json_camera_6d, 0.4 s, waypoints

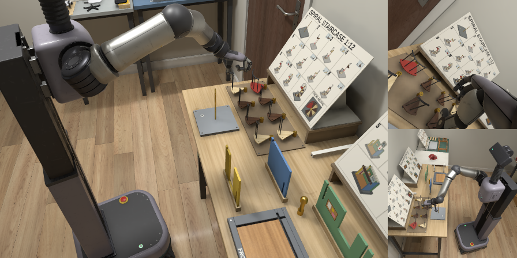R 178 -214 1239, 22 79 57, 98 -19 -12, 28, tips 13 11 92, 13 66 92, 5 37 62, -9 34 56. Base. Camera 856, -5 -74 -67
{"arm": {"position": [0.178, -0.214, 1.239], "rotation": [-0.016, -0.581, 0.814, 0.975, -0.188, -0.115], "gripper": 0.028, "thumb": [0.013, 0.011, 0.092], "index": [0.013, 0.066, 0.092], "middle": [0.005, 0.037, 0.062], "ring": [-0.009, 0.034, 0.056]}, "base": [0.000, 0.000, 0.000]}

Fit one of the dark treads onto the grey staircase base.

{"arm": {"position": [0.183, -0.197, 1.255], "rotation": [-0.017, -0.581, 0.814, 0.975, -0.189, -0.115], "gripper": 0.014, "thumb": [0.014, 0.021, 0.090], "index": [0.014, 0.054, 0.089], "middle": [0.005, 0.037, 0.061], "ring": [-0.009, 0.034, 0.054]}, "base": [0.000, 0.000, 0.000]}
